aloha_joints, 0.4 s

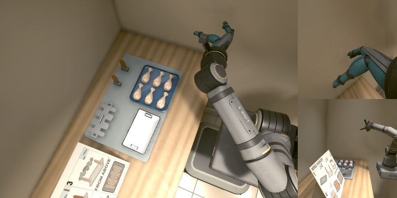R joints 84 -55 50 119 -16 55 141, 348 -176 418, 63 -68 -37, -75 -65 -8, 81, tips 13 -10 103, 18 89 104, 3 90 105. Torso joints 576. Base. Camera 329 283 964, 20 -30 -93, -93 -37 -8
[1.464, -0.968, 0.880, 2.083, -0.275, 0.951, 2.456, 1.00, 0.013, -0.010, 0.103, 0.018, 0.089, 0.104, 0.003, 0.090, 0.105, 0.576, 0.000, 0.000, 0.000]

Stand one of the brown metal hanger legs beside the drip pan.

[1.152, -0.614, 0.499, 2.048, -0.092, 0.744, 2.160, 1.00, 0.013, -0.010, 0.103, 0.018, 0.089, 0.104, 0.003, 0.090, 0.105, 0.576, 0.000, 0.000, 0.000]
